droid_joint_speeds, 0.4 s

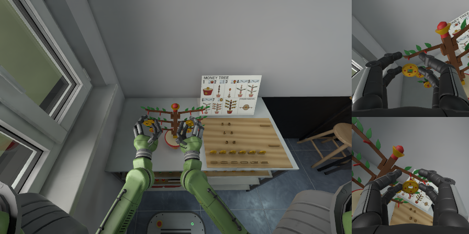R joints -39 -35 23 112 91 47 -71, 495 -61 345, 100 1 -1, 1 -75 67, 34, tips 18 -25 147, 18 25 147, -18 26 147, -18 -26 147. L joints -25 -55 46 105 100 31 -60, 494 121 355, 100 0 -4, -2 -84 -55, 34, tips 18 25 147, 18 -25 147, -18 -26 147, -18 26 147. Torso joints 811. Base. Head 0 52. Camera 105 0 891, 61 0 -79, 0 -100 0

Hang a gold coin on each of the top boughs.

[0.01, 0.01, 0.00, 0.01, 0.03, -0.02, -0.04, 0.73, 0.000, 0.000, 0.000, 0.000, 0.000, 0.000, 0.000, -0.002, -0.001, 0.000, 0.000, 0.000, 0.04, 0.00, -0.01, 0.00, -0.05, -0.07, 0.06, 0.73, 0.000, 0.000, 0.000, 0.000, 0.000, 0.000, 0.000, 0.004, -0.001, 0.000, -0.003, 0.000, 0.003, 0.000, 0.000, 0.000, 0.00, 0.00]
